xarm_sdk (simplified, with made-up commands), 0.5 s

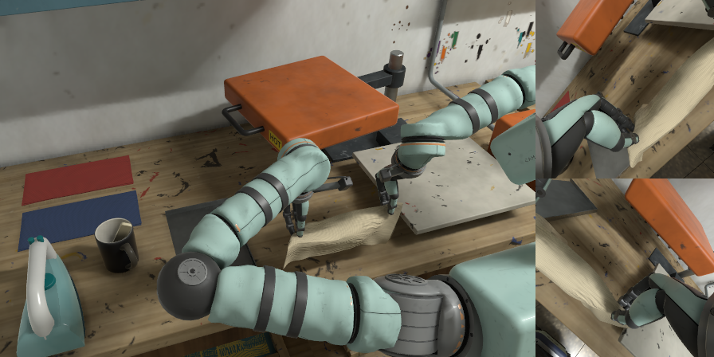R 408 70 136, -25 0 -97, 97 0 -25, 1, tips 13 28 105, 18 42 105, 3 42 106. L 409 275 136, -26 0 -97, -97 0 26, 1, tips 13 -26 105, 18 -41 105, 3 -40 106. Camera -271 556 832, 75 -24 -61, -32 -95 -1
right.set_servo_cartesian([408.0, 70.1, 136.5, -165.4, 0.2, 90.2])
right.set_gripper_position(12)
right.move_thumb(13.4, 28.4, 104.9)
right.move_index(17.9, 42.0, 105.4)
right.move_middle(3.5, 42.4, 105.6)
left.set_servo_cartesian([408.6, 274.9, 135.8, 164.9, 0.1, -89.9])
left.set_gripper_position(16)
left.move_thumb(13.4, -26.4, 104.8)
left.move_index(18.4, -40.6, 104.8)
left.move_middle(3.2, -40.4, 105.9)

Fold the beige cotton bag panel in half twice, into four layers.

right.set_servo_cartesian([409.2, 83.0, 118.5, -153.3, 0.3, 90.2])
right.set_gripper_position(0)
right.move_thumb(13.2, 31.2, 104.1)
right.move_index(17.7, 40.3, 104.9)
right.move_middle(3.5, 41.6, 105.2)
left.set_servo_cartesian([410.0, 285.8, 118.2, 153.0, 0.2, -89.9])
left.set_gripper_position(0)
left.move_thumb(12.4, -29.2, 104.4)
left.move_index(17.8, -39.3, 104.9)
left.move_middle(3.6, -39.3, 104.5)
